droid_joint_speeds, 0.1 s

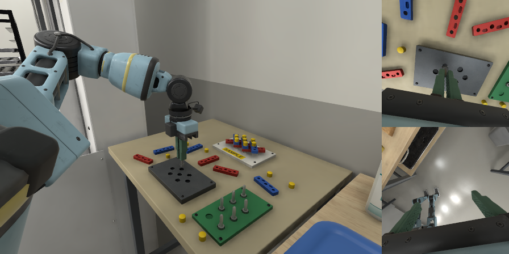R joints 11 126 38 100 -52 99 -150, 415 -379 296, 0 0 -100, 0 -100 0, 110. L joints 61 120 -50 113 109 -71 34, 287 584 67, -1 0 -100, 58 -82 0, 6. Torso joints 406. Base. Camera 317 -4 388, 0 93 -36, 100 -1 -2

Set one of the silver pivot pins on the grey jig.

[0.00, 0.00, 0.00, 0.00, 0.00, 0.00, 0.00, 0.00, 0.13, 0.15, -0.18, 0.20, -0.11, 0.29, 0.06, 1.00, 0.000, 0.000, 0.000, 0.00]
